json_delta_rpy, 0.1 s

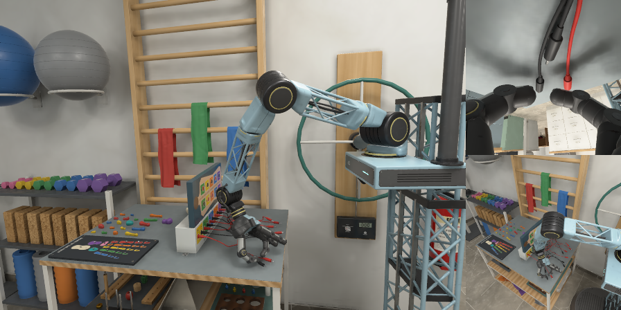R 559 141 825, -44 31 -85, -70 -71 10, 17, tips 0 -22 160, 30 125 157, 0 19 160, -30 123 159. Camera 542 1210 1394, 10 -98 -15, -99 -10 -4

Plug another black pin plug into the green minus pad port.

{"arm": {"position": {"x": -0.4, "y": 0.6, "z": -5.6}, "grip": 0.10, "middle": {"middle_x": 0.0, "middle_y": -1.8, "middle_z": -0.7}}}
